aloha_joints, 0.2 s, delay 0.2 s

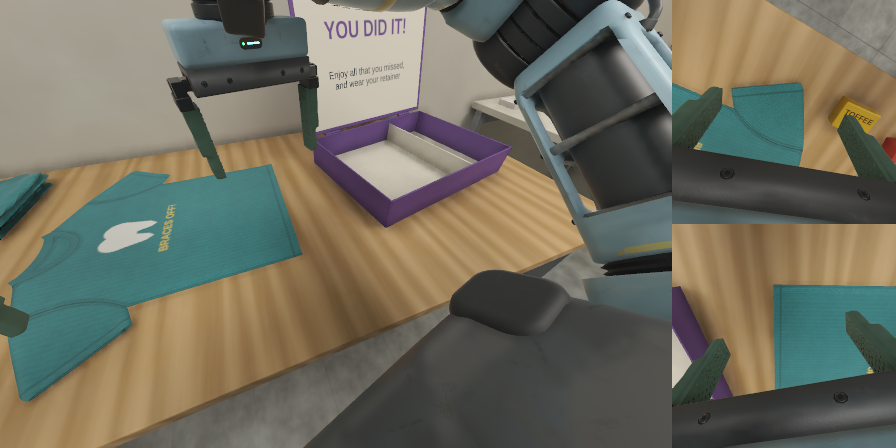R joints 156 29 -88 94 -62 104 -112, 487 -126 222, 0 0 -100, 0 100 0, 110. L joints 152 47 -93 111 -67 99 -115, 465 212 147, 0 0 -100, 0 100 0, 110. Torso joints 253. Base. Head -35 45. Camera 226 -47 355, 58 -40 -71, -57 -82 0
[2.658, 0.822, -1.617, 1.939, -1.178, 1.724, -2.000, 1.00, 2.726, 0.514, -1.534, 1.638, -1.088, 1.819, -1.947, 1.00, 0.253, 0.000, 0.000, 0.000, -0.611, 0.787]

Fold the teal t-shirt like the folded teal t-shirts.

[2.657, 0.821, -1.617, 1.937, -1.178, 1.724, -2.001, 1.00, 2.725, 0.513, -1.535, 1.636, -1.088, 1.819, -1.948, 1.00, 0.253, 0.027, 0.050, -0.067, -0.610, 0.787]
